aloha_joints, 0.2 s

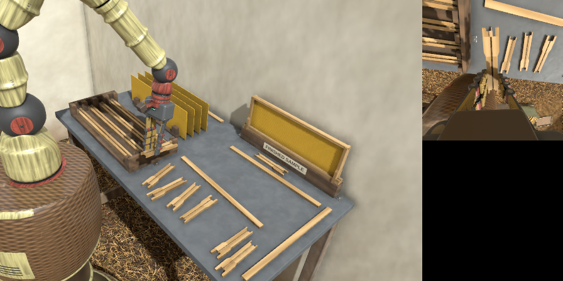R joints 53 -4 38 110 -7 48 -21, 235 -314 158, -18 8 -98, -44 -90 1, 26. Torso joints 268. Base. Camera -699 -638 895, 81 11 -58, 19 -98 8
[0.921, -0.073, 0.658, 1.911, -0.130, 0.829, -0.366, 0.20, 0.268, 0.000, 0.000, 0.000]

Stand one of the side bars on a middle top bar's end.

[0.780, 0.035, 0.604, 1.811, -0.233, 1.060, -0.372, 0.13, 0.268, 0.000, 0.000, 0.000]
